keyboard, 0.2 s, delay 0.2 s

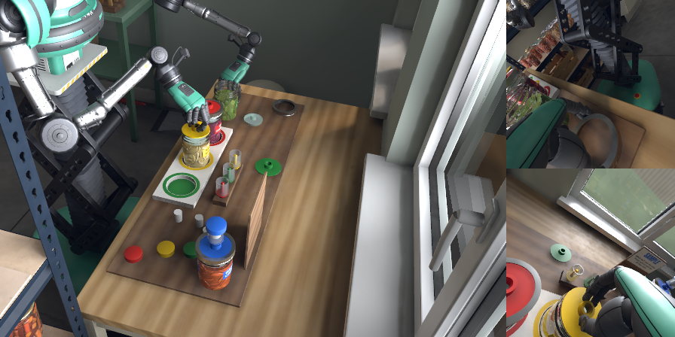R -113 808 1114, 5 100 -3, 87 -6 -49, 18, tips 15 31 124, 24 63 125, 6 64 125, -10 43 56, -22 42 51. L -26 938 1494, 0 100 0, 70 0 71, 96, tips 15 9 124, 24 -104 125, 6 -104 125, -10 -40 66, -22 -39 60. Base. Camera 963, 5 65 75, 100 -7 0

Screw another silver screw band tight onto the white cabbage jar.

R> r4 z6 thumb 0 -1 0 index 0 3 0 middle 0 2 0 L> x25 thumb 1 -10 3 index -1 1 2 middle 0 2 0 ring 0 0 -2 little 1 0 -2
